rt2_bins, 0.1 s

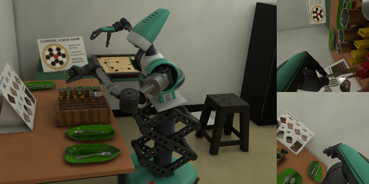R 366 -335 355, 46 8 -88, 87 15 47, 96, tips 15 -12 123, 21 106 124, 4 106 125, -13 107 122, -28 104 102. L 593 -3 197, 82 -6 -57, 0 100 -10, 0, tips 15 -37 125, 16 -56 127, 7 -44 68, -10 -41 61, -22 -40 55. Base. Camera 612 1767 816, -23 -90 -36, -97 23 4

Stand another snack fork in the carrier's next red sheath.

0 128 128 128 128 128 128 0 128 128 128 128 128 128 128 128 128 128 128 128 128 128 128 128 128 125 131 125 127 255 128 128 128 128 128 128 128 128 128 128 128 128 128 128 128 128 128 128
